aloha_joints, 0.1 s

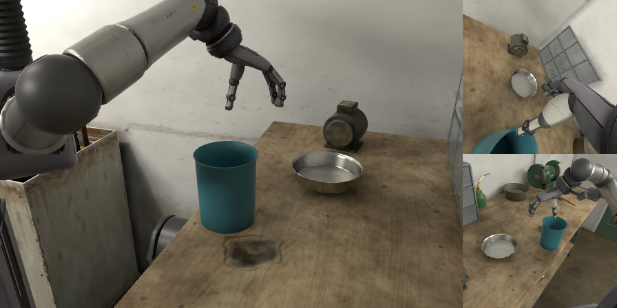R joints 167 68 40 118 -87 -77 51, 445 -246 206, 1 0 -100, 99 -16 1, 78, tips 13 -6 105, 18 84 105, 3 85 105, -11 85 102. Torso joints 724. Camera 119 -909 437, 35 84 -42, 92 -40 -2
[2.922, 1.191, 0.702, 2.067, -1.519, -1.347, 0.898, 0.96, 0.013, -0.006, 0.105, 0.018, 0.084, 0.105, 0.003, 0.085, 0.105, -0.011, 0.085, 0.102, 0.724]

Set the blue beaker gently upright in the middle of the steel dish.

[2.869, 1.467, 0.831, 2.115, -1.658, -1.545, 0.792, 0.96, 0.013, -0.006, 0.104, 0.018, 0.084, 0.105, 0.003, 0.084, 0.105, -0.011, 0.085, 0.102, 0.723]
